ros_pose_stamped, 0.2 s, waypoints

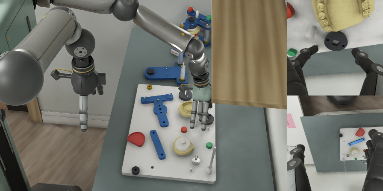R 350 -135 379, 0 0 -100, 0 100 0, 126, tips 0 -75 145, 23 74 147, 0 74 147, -23 74 147. L 736 181 61, 22 -9 -97, 34 94 -1, 70, tips 0 45 145, 23 -102 129, 0 -43 147, -23 -103 129. Base. Camera 585 -939 1223, -6 72 -70, 100 9 0
right_pose: {position: {x: 0.3505, y: -0.1347, z: 0.3786}, orientation: {x: 0.000, y: -1.000, z: 0.000, w: 0.001}}
right_gripper: {position: 0.1261}
right_thumb: {thumb_x: 0.0000, thumb_y: -0.0753, thumb_z: 0.1451}
right_index: {index_x: 0.0230, index_y: 0.0736, index_z: 0.1467}
right_middle: {middle_x: 0.0000, middle_y: 0.0736, middle_z: 0.1467}
right_ring: {ring_x: -0.0230, ring_y: 0.0736, ring_z: 0.1467}
left_pose: {position: {x: 0.7363, y: 0.1809, z: 0.0611}, orientation: {x: 0.168, y: 0.978, z: -0.024, w: 0.118}}
left_gripper: {position: 0.0701}
left_thumb: {thumb_x: 0.0000, thumb_y: 0.0446, thumb_z: 0.1449}
left_index: {index_x: 0.0230, index_y: -0.1023, index_z: 0.1294}
left_middle: {middle_x: 0.0000, middle_y: -0.0431, middle_z: 0.1468}
left_ring: {ring_x: -0.0230, ring_y: -0.1026, ring_z: 0.1290}
base: {forward: 0.0000, left: 0.0000, turn_left: 0.000}

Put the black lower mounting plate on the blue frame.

right_pose: {position: {x: 0.3506, y: -0.1349, z: 0.3785}, orientation: {x: 0.000, y: -1.000, z: 0.000, w: 0.001}}
left_pose: {position: {x: 0.7401, y: 0.1796, z: 0.0476}, orientation: {x: 0.169, y: 0.978, z: -0.023, w: 0.122}}
left_thumb: {thumb_x: 0.0000, thumb_y: 0.0439, thumb_z: 0.1448}
left_index: {index_x: 0.0230, index_y: -0.1026, index_z: 0.1292}
left_middle: {middle_x: 0.0000, middle_y: -0.0437, middle_z: 0.1461}
left_ring: {ring_x: -0.0230, ring_y: -0.1031, ring_z: 0.1294}
base: {forward: 0.0000, left: 0.0001, turn_left: 0.000}
